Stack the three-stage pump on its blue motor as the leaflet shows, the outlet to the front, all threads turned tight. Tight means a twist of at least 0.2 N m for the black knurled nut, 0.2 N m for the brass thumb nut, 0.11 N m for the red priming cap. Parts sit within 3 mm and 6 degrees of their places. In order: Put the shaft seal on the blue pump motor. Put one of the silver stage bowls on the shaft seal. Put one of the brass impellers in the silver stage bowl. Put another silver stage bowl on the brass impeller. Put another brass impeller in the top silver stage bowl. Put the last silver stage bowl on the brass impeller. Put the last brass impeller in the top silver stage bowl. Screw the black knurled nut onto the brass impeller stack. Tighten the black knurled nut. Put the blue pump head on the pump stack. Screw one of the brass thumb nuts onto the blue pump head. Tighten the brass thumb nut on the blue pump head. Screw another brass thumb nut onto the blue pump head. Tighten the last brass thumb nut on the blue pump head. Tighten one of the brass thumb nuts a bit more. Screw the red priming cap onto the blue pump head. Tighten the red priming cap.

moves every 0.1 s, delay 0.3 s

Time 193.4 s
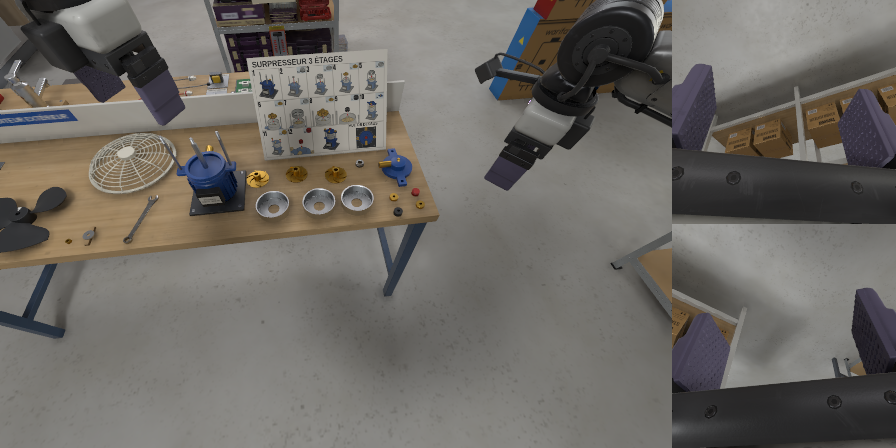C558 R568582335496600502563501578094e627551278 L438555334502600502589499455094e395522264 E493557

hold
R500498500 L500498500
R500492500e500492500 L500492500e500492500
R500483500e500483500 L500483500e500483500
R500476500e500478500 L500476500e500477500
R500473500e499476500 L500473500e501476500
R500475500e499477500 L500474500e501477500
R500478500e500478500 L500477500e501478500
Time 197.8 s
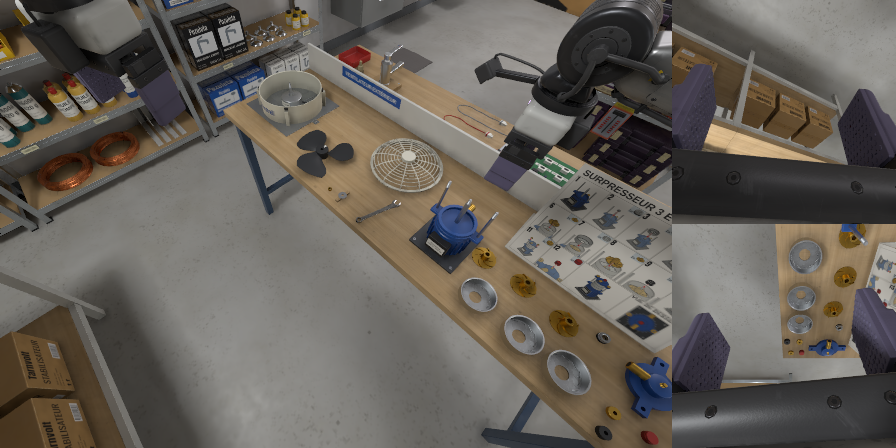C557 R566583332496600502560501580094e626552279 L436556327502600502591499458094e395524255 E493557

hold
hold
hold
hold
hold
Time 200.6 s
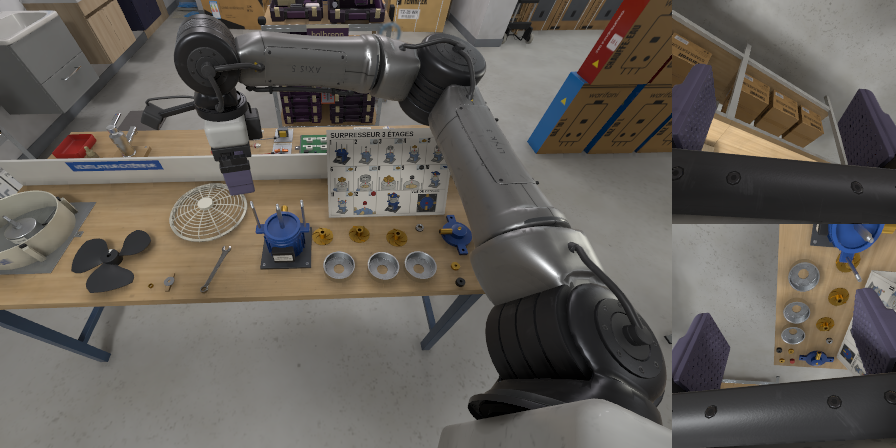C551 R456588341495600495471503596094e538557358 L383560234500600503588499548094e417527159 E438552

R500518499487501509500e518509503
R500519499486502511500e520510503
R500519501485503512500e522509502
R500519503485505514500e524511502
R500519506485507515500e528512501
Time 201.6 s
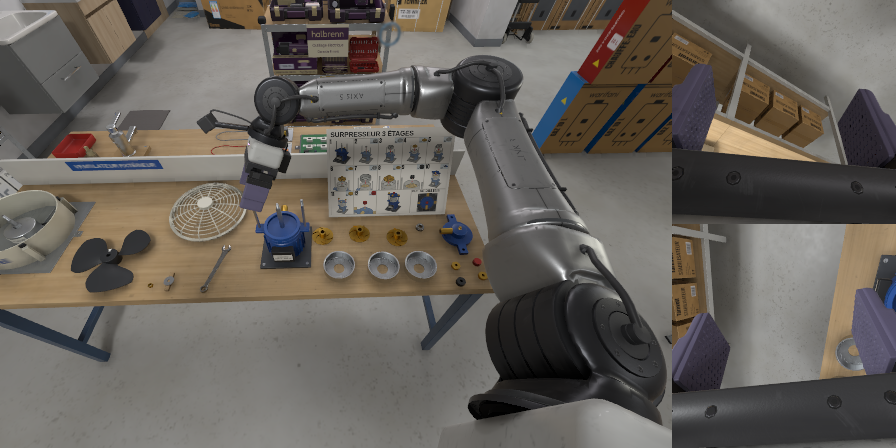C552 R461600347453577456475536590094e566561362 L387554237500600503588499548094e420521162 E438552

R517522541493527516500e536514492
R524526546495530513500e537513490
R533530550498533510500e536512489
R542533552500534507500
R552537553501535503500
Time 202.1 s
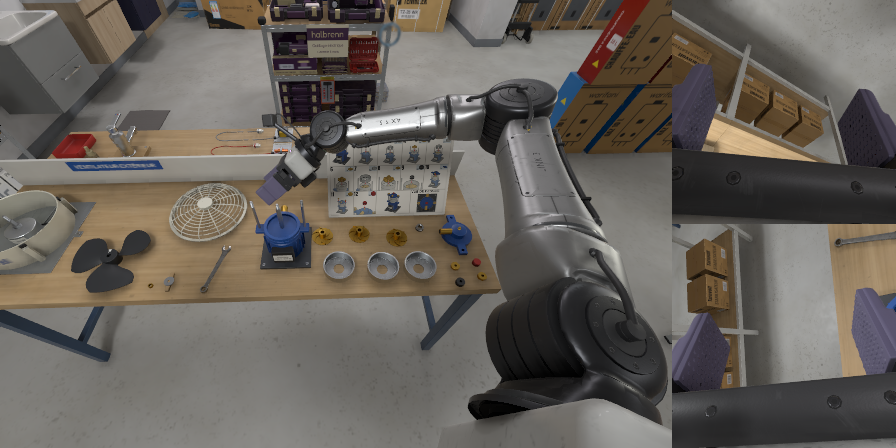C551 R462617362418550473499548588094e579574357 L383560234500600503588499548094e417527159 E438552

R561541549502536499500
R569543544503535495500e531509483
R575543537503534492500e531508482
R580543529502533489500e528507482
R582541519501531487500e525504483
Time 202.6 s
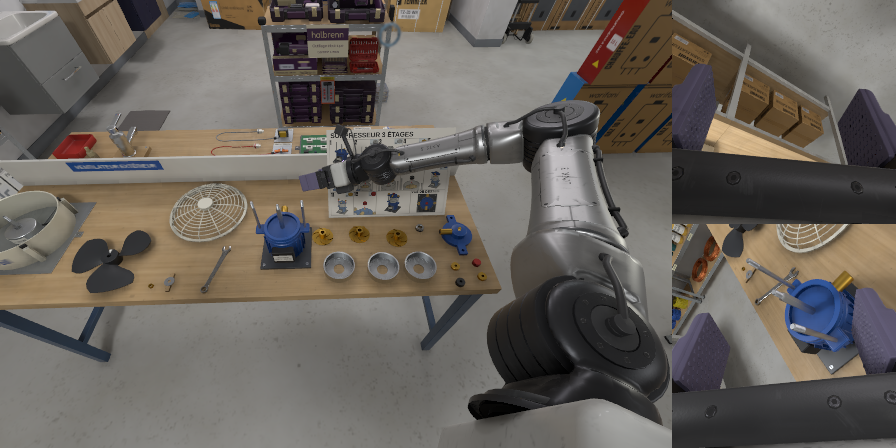C551 R489637389415544529550547573094e598579349 L383560234500600503588499548094e417527159 E438552

R581538511500528485500e523504483
R579535504500525484500e520504484
R574530497499523485500e519503484
R567525492498520486500e516501486
R558520490498517487500e513501488
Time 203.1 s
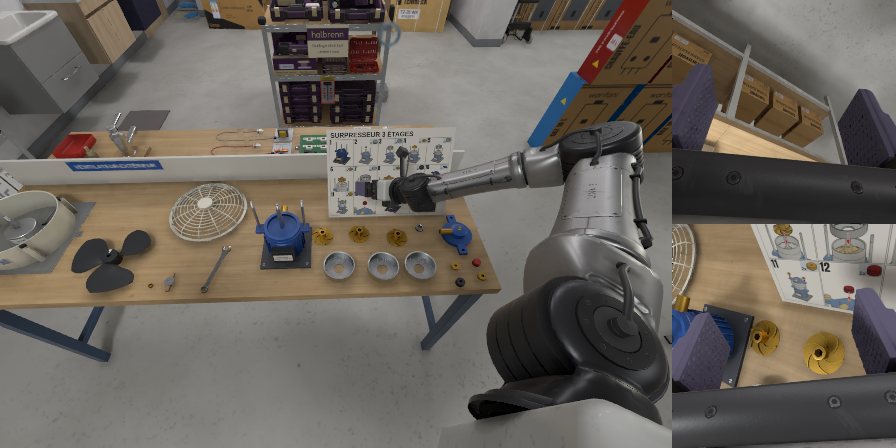C551 R532658401456557569590529533094e611582340 L383560234500600503588499548094e417527159 E438552

R548516490498513488500e509502491
R538512490498511490500e507501493
R529508491498508493500e505499495
R518505494499505495500e504500496
R508502498
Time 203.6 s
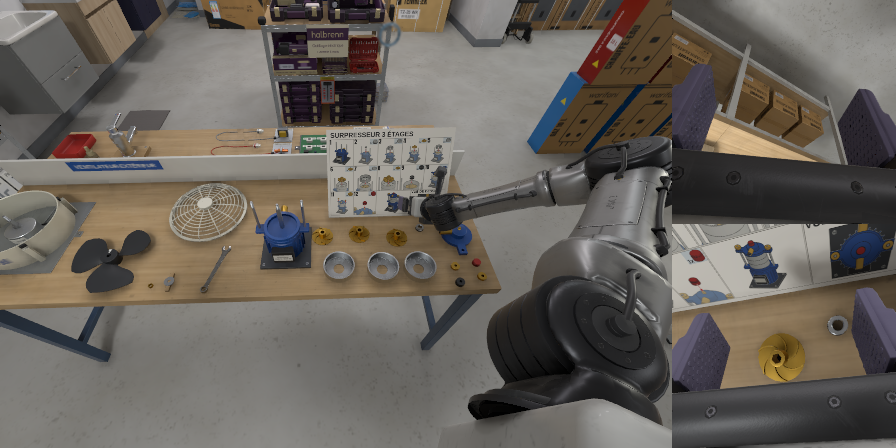C551 R564670396494566575600506502094e618582333 L383560234500600503588499548094e417527159 E438552

hold
R500500500
hold
hold
R499508504500500500460e490499510
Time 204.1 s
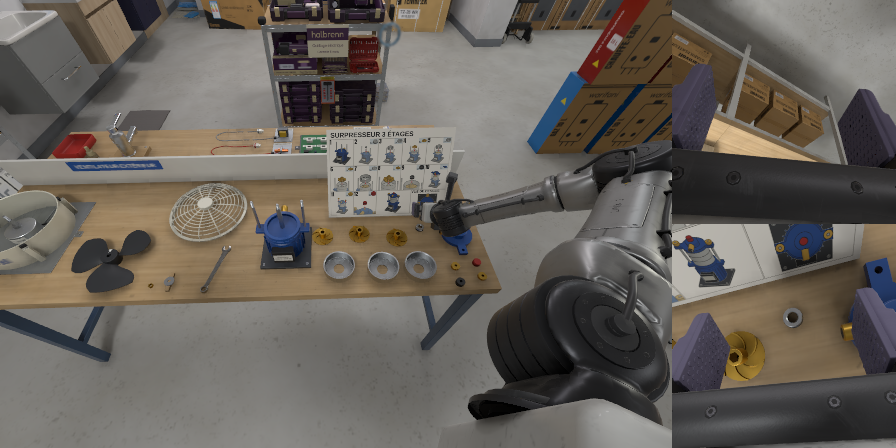C551 R571672394503567574600500496094e619582332 L383560234500600503588499548094e417527159 E438552

R499518507500500500460e477493523
R500526512500500500460e459488537
R500532514500500500460e444492543
R500536513499500500461
R499536511
R500532507
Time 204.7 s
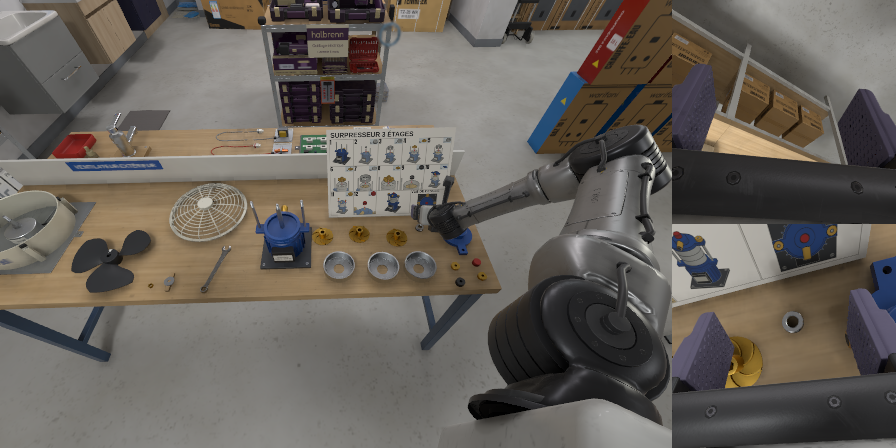C551 R571681398503567575600500496078e603579346 L383560234500600503588499548094e417527159 E438552

R500527503e469518510
R500520501e483516504
R501513500
R500505500
R499501500
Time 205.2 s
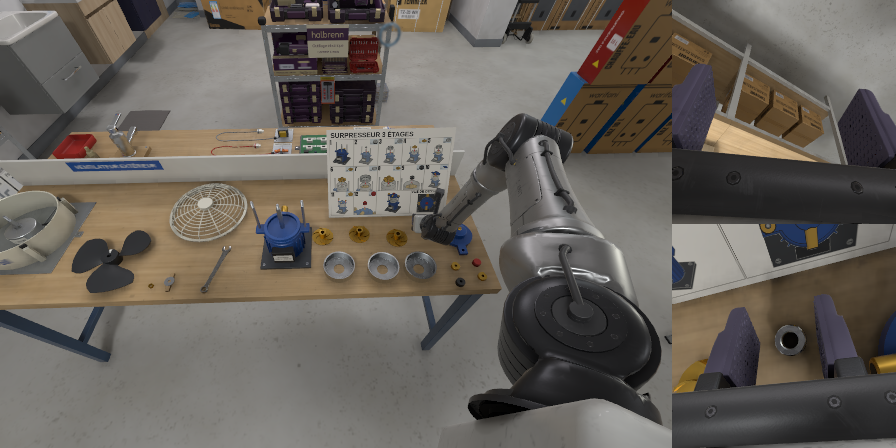C551 R571698402503567574600500496043e582588355 L383560234500600503588499548094e417527159 E438552

hold
R500500500500500500460
R501500500500500500460
R501500500500500500460
R500500500500500500460
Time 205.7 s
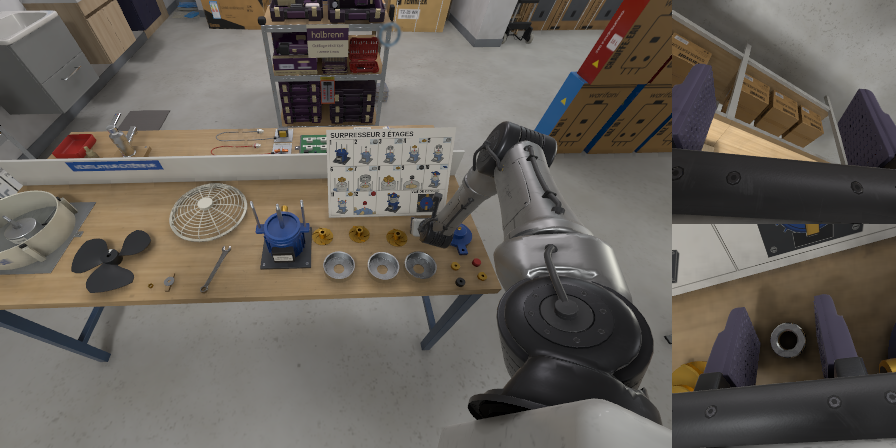C551 R571700402503567574600500496043e581589355 L383560234500600503588499548094e417527159 E438552

hold
hold
hold
hold
hold
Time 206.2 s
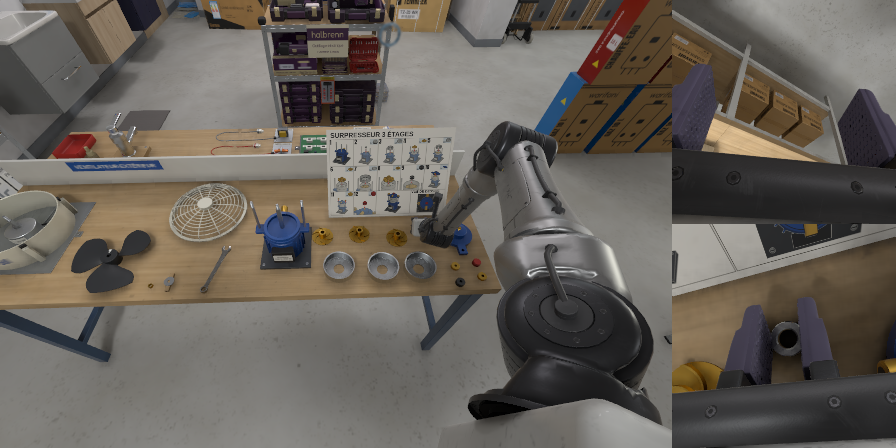C551 R571700402503567574600500496022e581589355 L383560234500600503588499548094e417527159 E438552

hold
R496490499500499500500
R491479498500498500500
R482469498500497500500
R472464496500495500500
R464462495500494500500
R460464494500494500500e517488493
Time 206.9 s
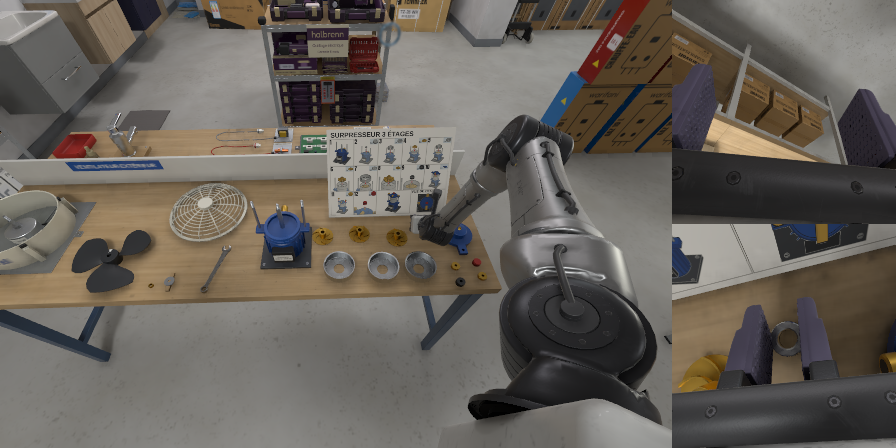C551 R567692401501567574600500498022e588583353 L384560234500600503588499548094e417527159 E438552

R458465493501494500500e508490496 Le500498499
R456466493501494500500
R457468493500494500500
R456468493500494501500
R456468493500495501500
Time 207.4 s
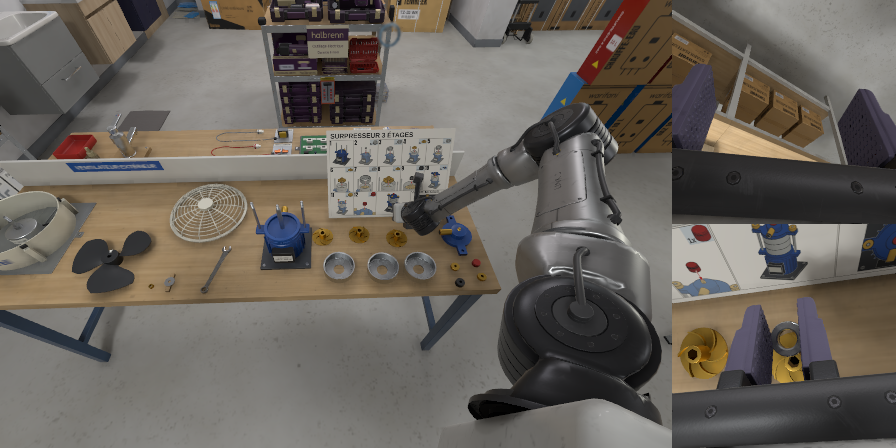C551 R546673397494567574600499509022e597578349 L383561234500600503588499548094e417527159 E438552

R456468493500495500500
R456468492500494500500
R456468492500494500500
R455468492500494500500
R455469493500495500500
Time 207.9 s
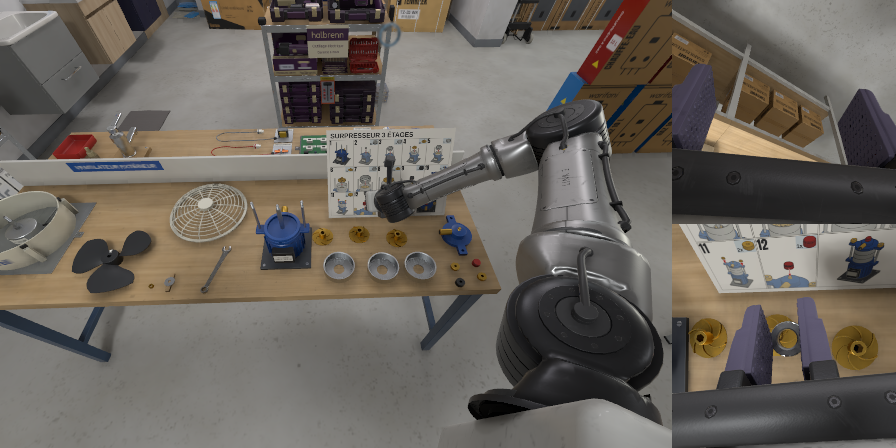C551 R522656393486567573598500520022e595577351 L383561234500600503588499548094e417527159 E438552

R453472492500495500500
R452475492500494500500
R450480491500493500500
R448486491501493501500
R446493490501494501500
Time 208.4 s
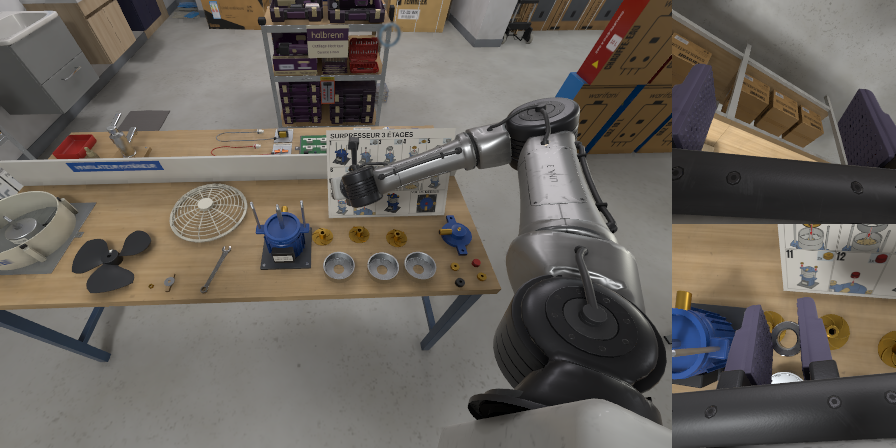C551 R497640389478568570595500530022e583578355 L383561234500600503588499548094e417527159 E438552

R447500490500494500500
R449508490500494500500
R455514491500494500500
R466514493500495500500
R477511496
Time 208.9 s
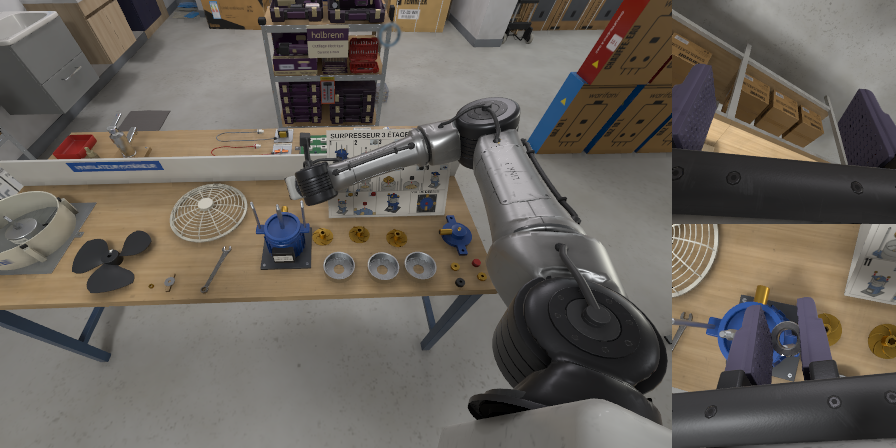C551 R469638383470567568591500541022e561581360 L383561234500600503588499548094e417527159 E438552

R489506498
hold
hold
hold
hold
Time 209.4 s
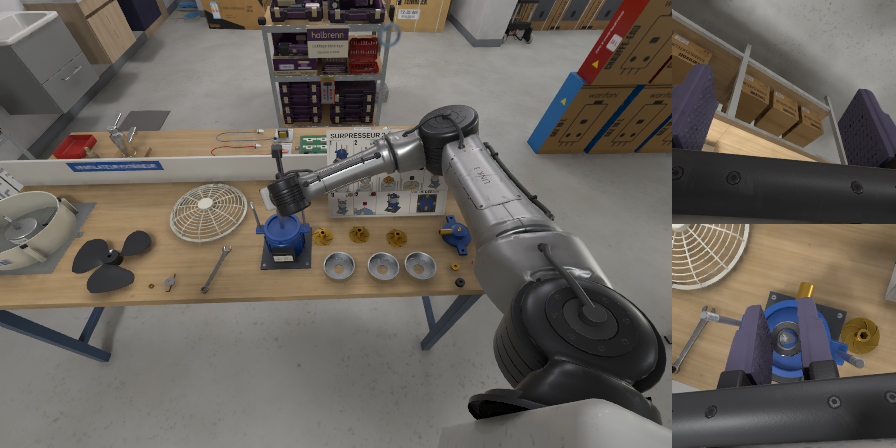C551 R458642381467567566589500545022e550585360 L383561234500600503588499548094e417527159 E438552

R495506499500499500500
R491511498
R492514498
R497516499
R500523500
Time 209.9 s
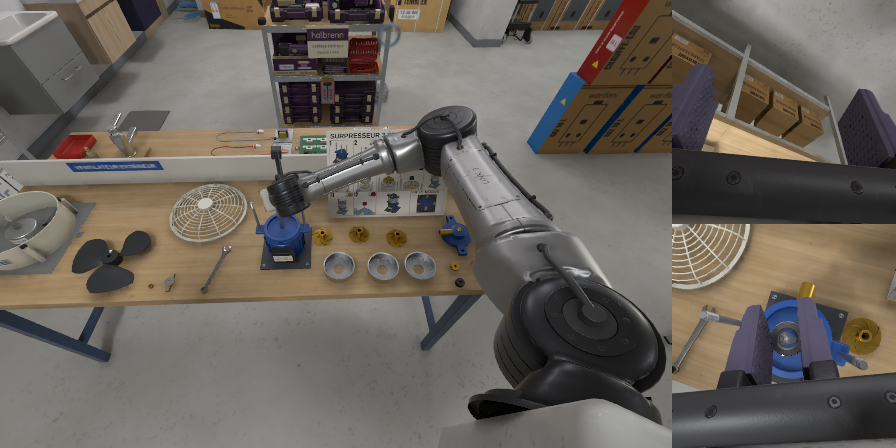C551 R457645381466567566589500545022e548586360 L383561234500600503588499548094e417527159 E438552

R501530499
R500534499
R500535500
R500532500
R500527500
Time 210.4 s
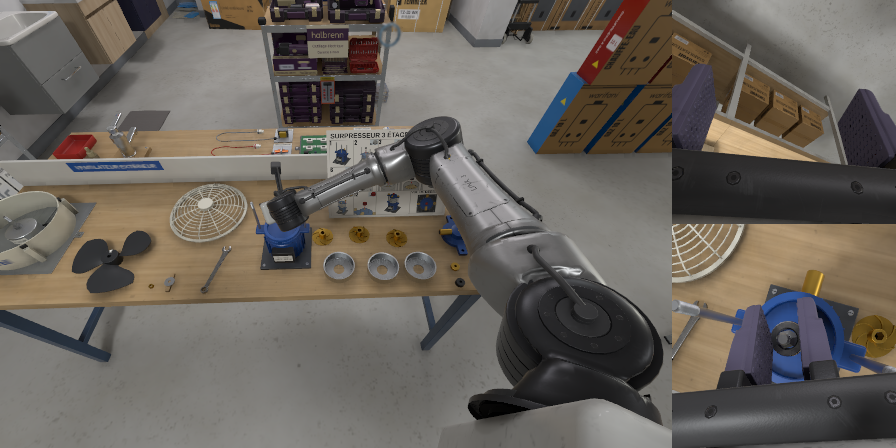C551 R456658380466567566589500545022e545592359 L383561234500600503588499548094e417527159 E438552

R500521499
R500514500
R500506500
R500501500
hold
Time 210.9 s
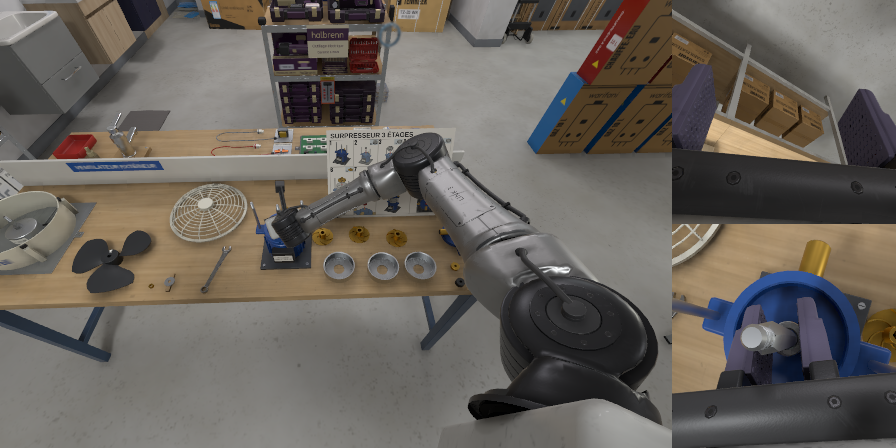C551 R456672380466567566589500545022e541598357 L383561234500600503588499548094e417527159 E438552

hold
R500501500500500500518
hold
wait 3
R500500500
hold
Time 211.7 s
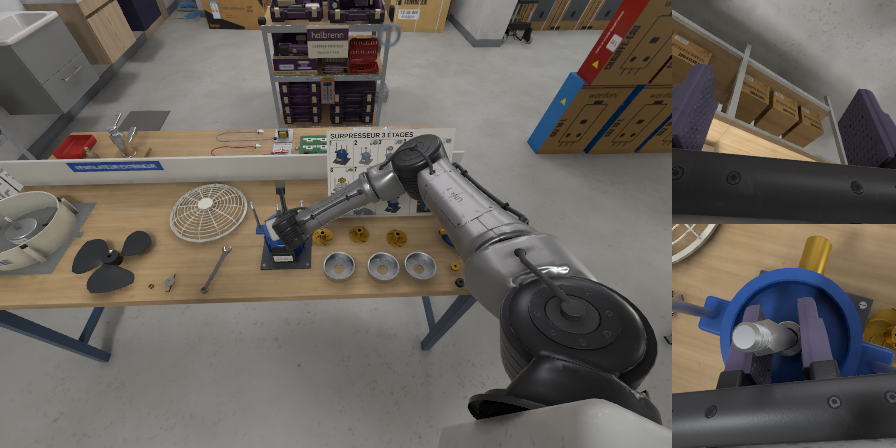C551 R456672380466567566589500545032e541598357 L383561234500600503588499548094e417527159 E438552

hold
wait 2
R505495492500499500500
R511489482499498500500
R520487472499496500500
R529489467499495499486e528488505
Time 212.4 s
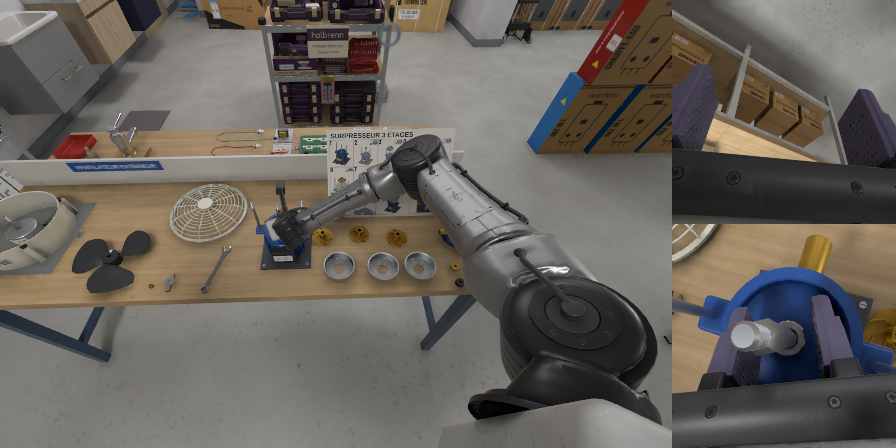C551 R457671379466567566589500546040e542598357 L383561234500600503588499548094e417527159 E438552

R538498468499495499500e531491503
R544508473498495499500e534496500
R545521478498495499500e531500498
R541530481499495499500
R535535482499495499500
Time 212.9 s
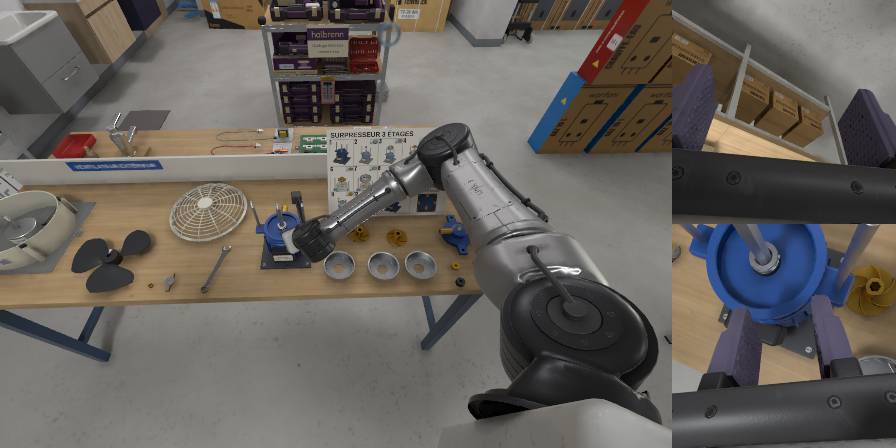C551 R473667364461569561585500553031e557593359 L383560234500600503588499548094e417527159 E438552

R529536483499495499500
R521530487
R513521491499498500500
R506511496
hold
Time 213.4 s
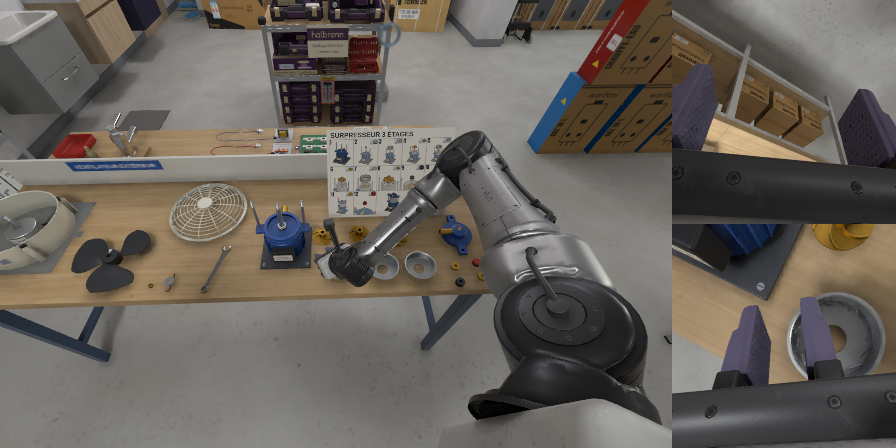C551 R491684355457570557580500560026e565598357 L383560234500600503588499548094e417527159 E438552

R500500500
hold
R499501500
R495506501
R491513501
R491519501
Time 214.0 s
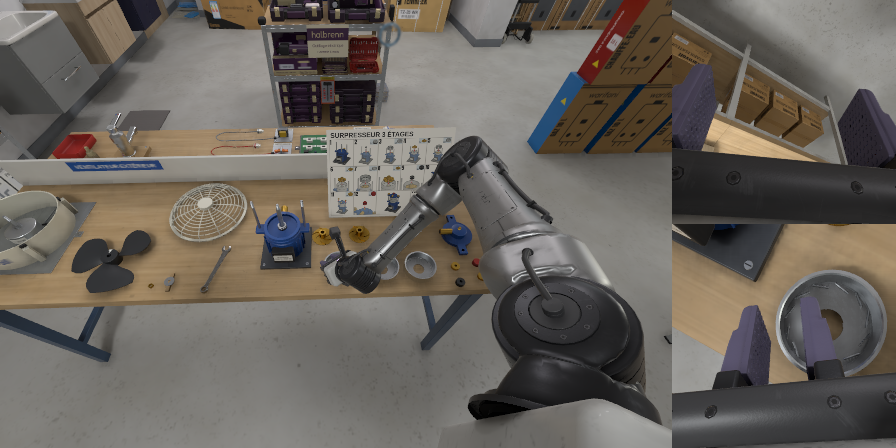C551 R492687354457571556579500561026e565599356 L383560234500600503588499548094e417527159 E438552

R494521500500500499500
R498517500
R500511500
R501506500
hold
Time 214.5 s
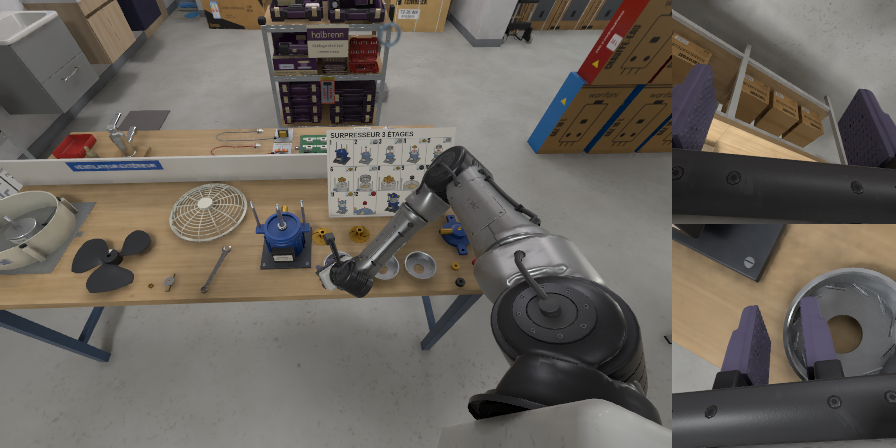C551 R489696354457571556579500561026e559605355 L383560234500600503588499548094e417527159 E438552

R500500500
R500499500500500500474
hold
hold
hold
hold
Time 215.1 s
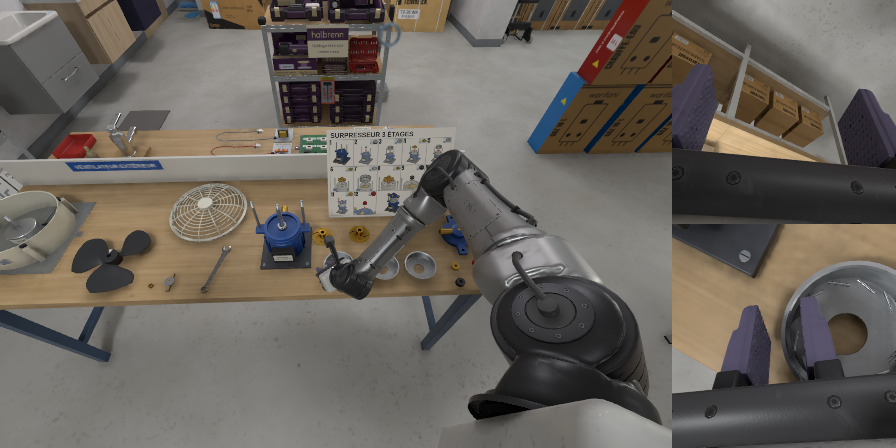C551 R489698354457571556579500561026e559606355 L383560234500600503588499548094e417527159 E438552

hold
hold
hold
hold
hold
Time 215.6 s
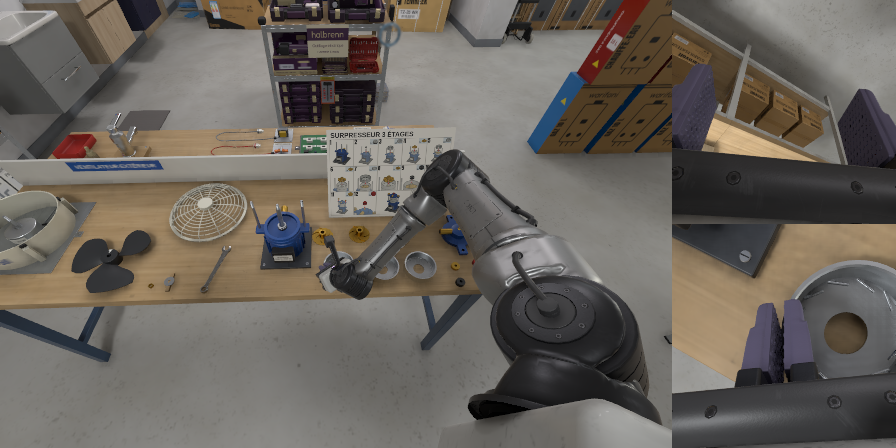C551 R489698354457571556579500561005e559606355 L383560234500600503588499548094e417527159 E438552

R498490501
R496478503
R492463504e507479506
R490453505e509473507
R489448505
R490448505
